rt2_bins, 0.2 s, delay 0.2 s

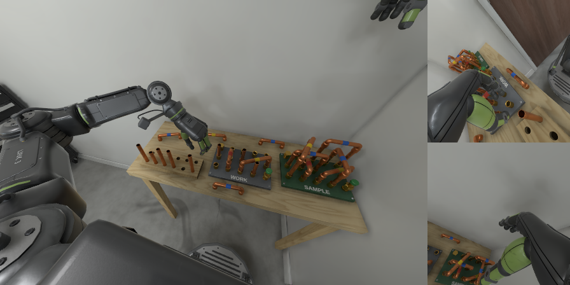R 551 -181 522, 0 0 -100, 100 -4 0, 96, tips 15 -12 123, 21 106 124, 4 106 125, -13 107 122, -28 104 102. L 401 194 154, 6 -5 -100, 14 99 -4, 30, tips 15 -24 124, 23 -69 126, 6 -69 125, -10 -40 66, -22 -39 59. Base. Camera 99 26 560, 64 22 -74, 32 -95 0

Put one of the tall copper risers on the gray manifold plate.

0 128 128 128 128 128 128 0 128 128 128 128 128 128 128 128 128 128 128 128 128 128 128 126 133 124 128 129 127 175 128 128 128 128 128 128 128 128 128 128 128 128 128 128 128 128 128 128
